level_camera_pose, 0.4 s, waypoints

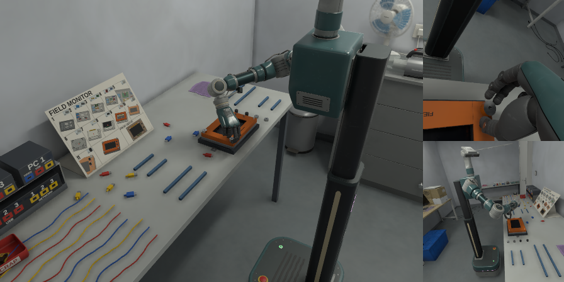R 72 845 1254, -1 100 0, 48 1 -88, 25, tips 15 27 124, 24 67 126, 6 67 125, -10 40 66, -21 39 60. Base. Camera 1715, -1 57 82, 100 2 0
R518711563499600500548501412025t500500500i500500500m500500500r500500500l500500500 B500500500

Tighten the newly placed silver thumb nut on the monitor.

R518711563499600500599501484022t500503500i500497500m500497500r500500499l501500499
